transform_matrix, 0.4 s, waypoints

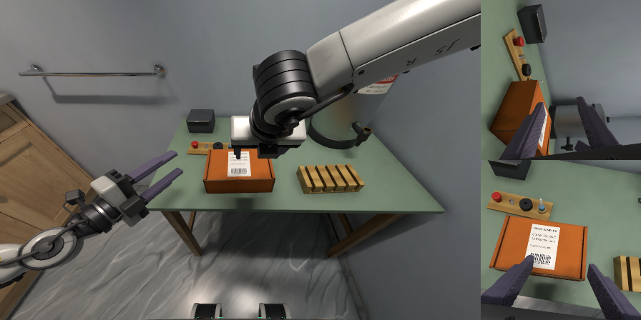R 463 -45 188, 51 2 -86, 2 -100 -1, 90. L 453 184 159, 85 -52 -9, 11 1 99, 53. Base. Head 0 46. Camera 150 0 487, 70 0 -72, 0 -100 0
right matrix: 0.862 0.021 0.507 0.463 0.015 -1.000 0.016 -0.045 0.507 -0.006 -0.862 0.188; gripper: 0.090
left matrix: 0.520 0.109 0.847 0.453 0.852 0.007 -0.524 0.184 -0.064 0.994 -0.089 0.159; gripper: 0.053
base: 0.000 0.000 0.000
head: 0.000 0.801

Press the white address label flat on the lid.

right matrix: 0.866 0.023 0.499 0.450 0.021 -1.000 0.010 -0.067 0.499 0.002 -0.866 0.217
left matrix: 0.513 0.110 0.851 0.460 0.856 0.008 -0.517 0.205 -0.064 0.994 -0.090 0.166; gripper: 0.090
